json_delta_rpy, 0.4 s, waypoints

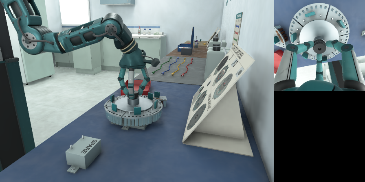R 470 178 108, 0 -1 -100, -62 -79 1, 39, tips 0 -27 153, 26 15 152, -23 13 153. Camera 797 -429 350, -43 84 -33, 89 46 0

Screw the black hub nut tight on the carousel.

{"arm": {"position": {"x": 1.1, "y": 0.2, "z": 0.1}, "rotation": {"roll": 0.2, "pitch": -0.2, "yaw": 50.0}, "thumb": {"thumb_x": 0.0, "thumb_y": -5.3, "thumb_z": 0.2}, "index": {"index_x": -0.9, "index_y": -0.8, "index_z": 0.0}, "middle": {"middle_x": 1.6, "middle_y": -1.6, "middle_z": -0.1}}}
